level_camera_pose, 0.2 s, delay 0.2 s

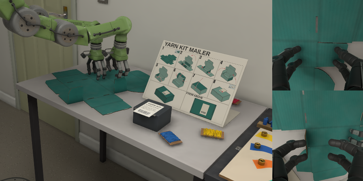R -72 549 1469, -10 98 14, -57 -17 81, 46, tips 18 -31 131, 18 31 131, -18 31 131, -18 -32 131. L -191 624 1645, 1 100 0, -58 0 82, 80, tips 19 48 147, 18 -48 146, -18 -48 146, -18 48 146. Base. Camera 642, 2 40 92, 100 -5 0
R482637617490598514443483581046t500500500i500500500m500500500r500500500 L452656661501600500442500582080t500500500i500500500m500500500r500500500 B500500500

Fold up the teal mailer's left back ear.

R483637617490599514443483581047t500499500 L451659661500600500442500582082t500501500i500499501m500501500r500497501
